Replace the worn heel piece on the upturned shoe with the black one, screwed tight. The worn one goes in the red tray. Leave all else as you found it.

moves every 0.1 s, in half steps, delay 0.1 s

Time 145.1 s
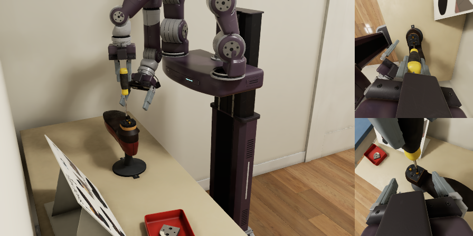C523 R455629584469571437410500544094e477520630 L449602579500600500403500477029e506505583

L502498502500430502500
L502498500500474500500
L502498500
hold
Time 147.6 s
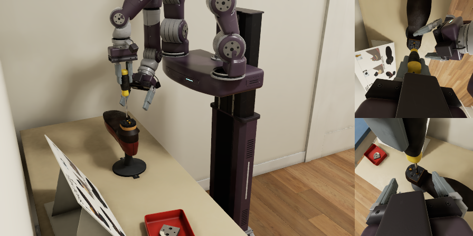C523 R455629584469571437410500544094e477520630 L449604578501600500595499532029e505505583

L498502502500620502500
L498502504500622500500
L498502504500622500500
L500502504500614500500
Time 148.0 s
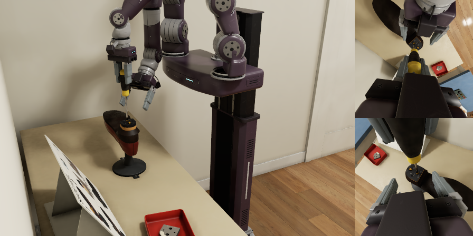C523 R455629584469571437410500544094e477520630 L449604578501600500584499446029e505506583

L502496502500572502500
L502488502500518502500
L504488504500456502500
L504494506500408500500
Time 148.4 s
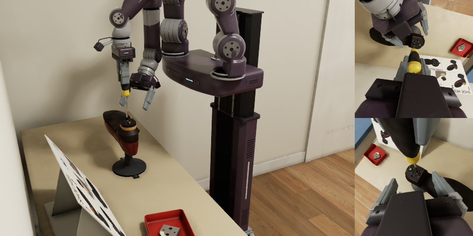C523 R455629584469571437410500544094e477520630 L449603579500600500546500411029e505505583

L504498506500386500500
L502498504500382500500
L502498502500382500500
L502498500500380500500
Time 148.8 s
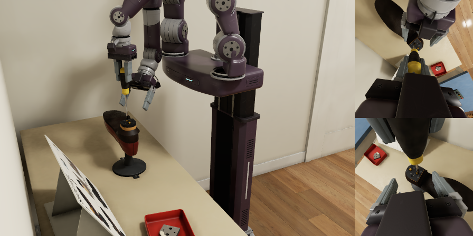C523 R455629584469571437410500544094e477520630 L449602580500600500595500468029e506505583

L502498500500380502500
L504498500500380502500
L504498502500380500500
L502498502500380500500
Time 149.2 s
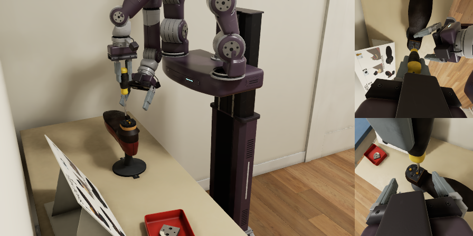C523 R455629584469571437410500544094e477520630 L449602579500600500584500554029e506505583

L502498502500380500500
L502498500500382502500
L502498500500380502500
L502498500502380502500
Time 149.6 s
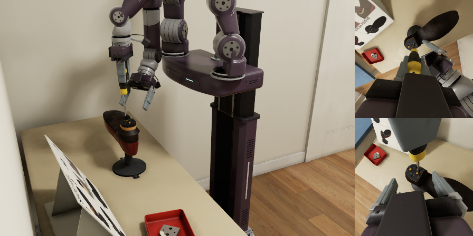C523 R455629584469571437410500544094e477520630 L449602580500600500511500599029e506505583

L502498502502380500500
L502498502500380500500
L502498502500380502500
L502498500500380502500
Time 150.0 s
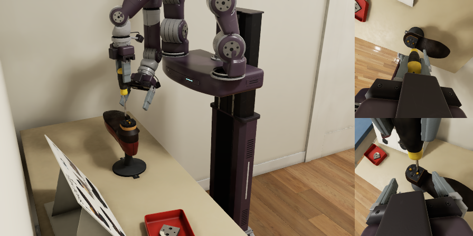C523 R455629584469571437410500544094e477520630 L449602580501600500429500571029e506505583

L502498500500380500500
L502498500500378500500
L502498502500380502500
L502498502500390502500
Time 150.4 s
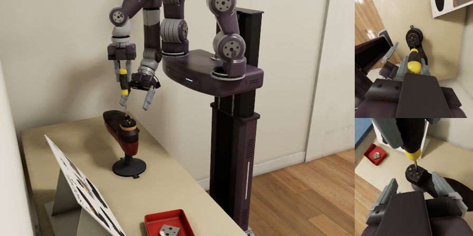C523 R455629584469571437410500544094e477520630 L449602579501600500401501488029e506505583

L502498502500430502500
hold
L504498500500496500500
hold
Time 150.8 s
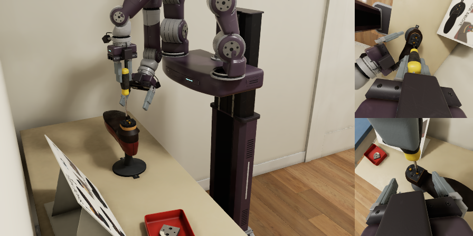C523 R455629584469571437410500544094e477520630 L449602580499600500420500440029e506505583

hold
L502506502
L504512500500508500500
L504508500500548500500
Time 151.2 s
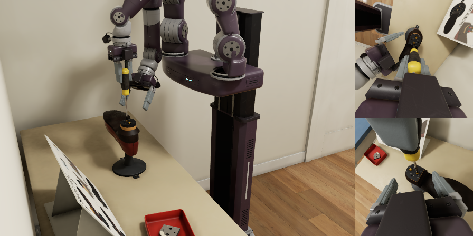C523 R455629584469571437410500544094e477520630 L449603579500600500420500439029e506505583

L504504500498594498500
L506504502498616498500
L506504500498620498500
L506504498500622498500
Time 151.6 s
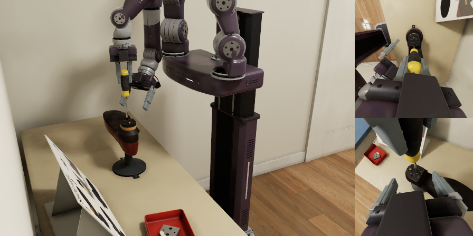C523 R455629584469571437410500544094e477520630 L450604580500600500400500492029e506505583

L504504496500620498500
L504504496500620498500
L504504496498622500500
L504504498498620500500
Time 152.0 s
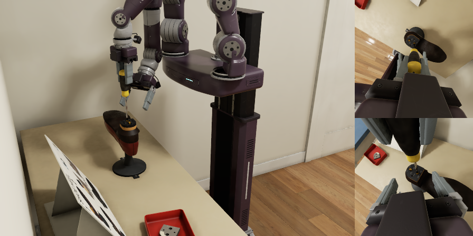C523 R455629584469571437410500544094e477520630 L450604579500600501431500573029e506505583

L502504498498620500500
L500504496498622498500
L500504496498622498500
L500504498498620500500
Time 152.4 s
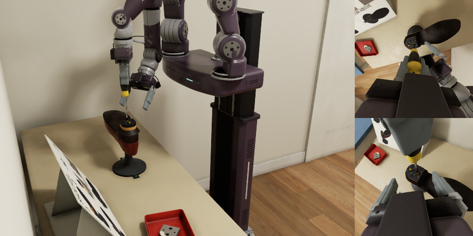C523 R455629584469571437410500544094e477520630 L450604579500600500513500599029e506505583

L500504498498620500500
L498504498498622500500
L498504500500620500500
L498504500500620500500
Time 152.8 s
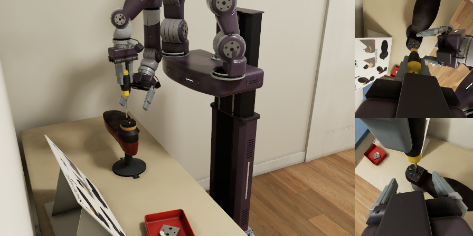C523 R455629584469571437410500544094e477520630 L450604578500600500586500552029e506505582

L498504502500622500500
L500504502500622500500
L500504502500622500500
L500504504500622500500
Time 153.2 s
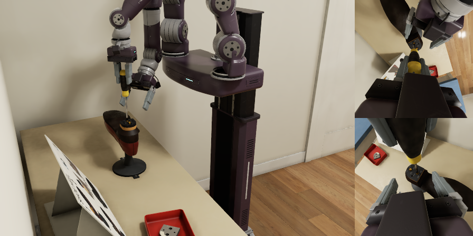C523 R455629584469571437410500544094e477520630 L449604578501600500594500466029e505506582

L502502504500614500500
L502496502500572500500
L504490502500520500500
L504488504500456500500
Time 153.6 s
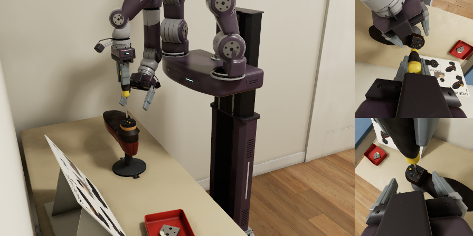C523 R455629584469571437410500544094e477520630 L449604578500600500546500411029e505506583

L506492508500406500500
L504496506500384500500
L502498504498380500500
L502500502498382500500
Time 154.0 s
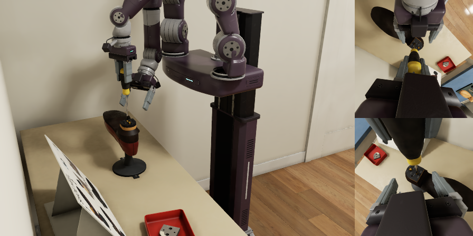C523 R455629584469571437410500544094e477520630 L449603579500600500586500449029e506505583

L502498500500380502500
L502498500500380502500
L502498500500382500500
L502498502500382500500
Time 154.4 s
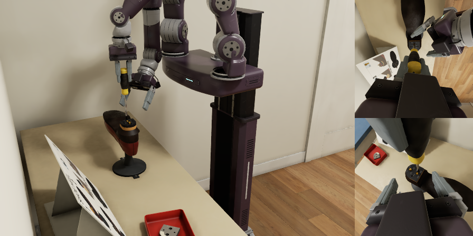C523 R455629584469571437410500544094e477520630 L449603579500600500594500535029e506505583

L502498502500380500500
L502498500500380500500
L502498500500380502500
L502498500500380502500
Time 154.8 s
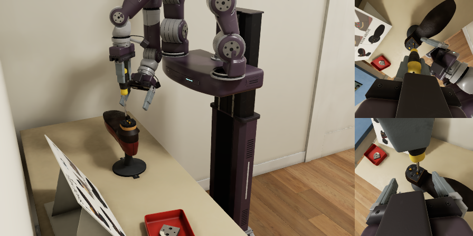C523 R455629584469571437410500544094e477520630 L449603579501600500532500595029e506505583

L504498502500380500500
L504498502500380500500
L502498502500380502500
L502498500500380502500
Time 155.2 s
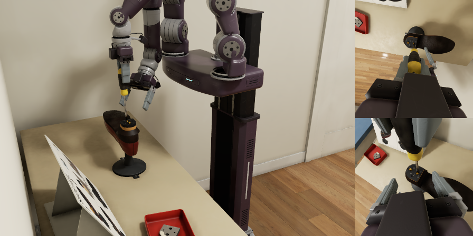C523 R455629584469571437410500544094e477520630 L449603579501600500446501584029e506505583

L502498500500380502500
L502498502500382502500
L502498502500380502500
L502498500500380500500
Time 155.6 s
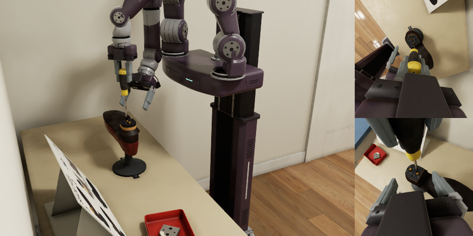C523 R455629584469571437410500544094e477520630 L449603579500600500402500522029e506505583

L502498500500388500500
L502498502500432502500
L502498502500474502500
hold
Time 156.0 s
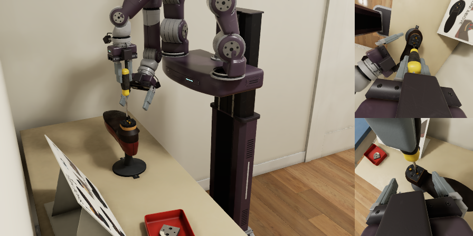C523 R455629584469571437410500544094e477520630 L449603579500600500418500443029e506505583

hold
L502506500
L502512500500508500500
L504508502500550500500
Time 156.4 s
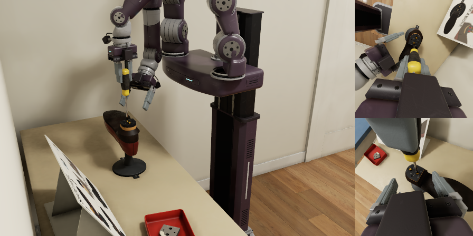C523 R455629584469571437410500544094e477520630 L449603579500600500421500439029e506505583

L504504502498594500500
L504502500498616498500
L504502498500620498500
L504502498500622498500
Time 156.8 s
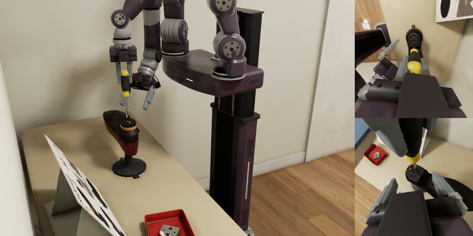C523 R455629584469571437410500544094e477520630 L450604580500600500400500492029e506506583

L506504498500622500500
L504504498498622500500
L504502498498622500500
L502502496498620498500
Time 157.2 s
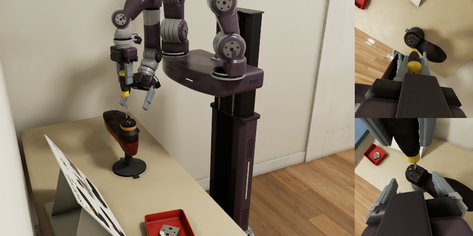C523 R455629584469571437410500544094e477520630 L450604579500600500431500573029e506505583

L500502496500620498500
L500502496498622498500
L500504498498620500500
L500504498498622500500
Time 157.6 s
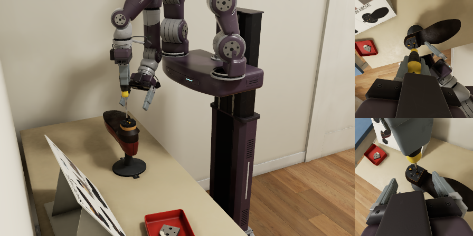C523 R455629584469571437410500544094e477520630 L450604578501600501513499599029e506505583

L500502498498622500500
L498504498500622500500
L498504498500620500500
L498504500498620500500
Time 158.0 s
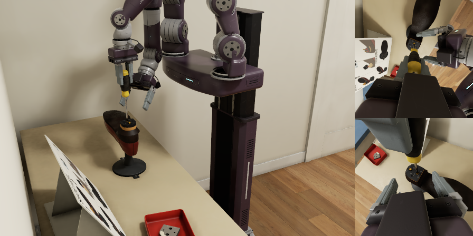C523 R455629584469571437410500544094e477520630 L450604578501600500586499552029e505506582

L498502502498620502500
L498502502500622500500
L498502502500622500500
L500502504500622500500
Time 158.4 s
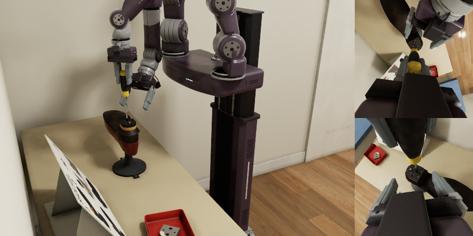C523 R455629584469571437410500544094e477520630 L449604578501600500594499466029e505506582

L502502504500612502500
L502496502500570502500
L504490502500520500500
L508488502500460500500
